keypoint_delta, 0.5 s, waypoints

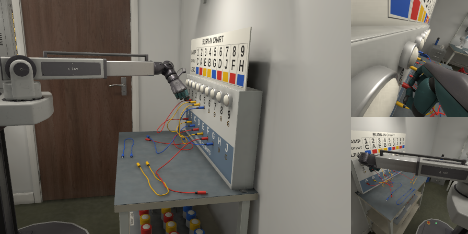R 73 249 1419, 42 90 9, 22 -1 -98, 0, tips 17 38 104, 19 58 104, 7 32 69, -8 28 63, -17 31 56. Base. Camera 469, 1 23 97, 100 -2 0

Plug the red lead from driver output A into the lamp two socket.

R508500502t505522482i504481485m500500500r500500500l501500501 B500500500
